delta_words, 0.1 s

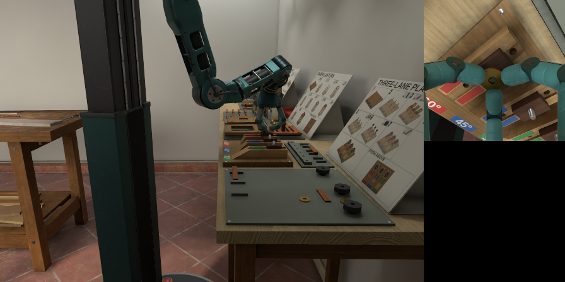R 203 258 1075, 0 100 0, 31 0 -95, 19, tips 0 -20 136, 15 9 136, -15 9 135. Base. Camera 321, 0 26 96, 100 1 0

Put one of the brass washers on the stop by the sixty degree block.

R down 2 away 1 close 15t500502499i497498498m503498499 B500500500
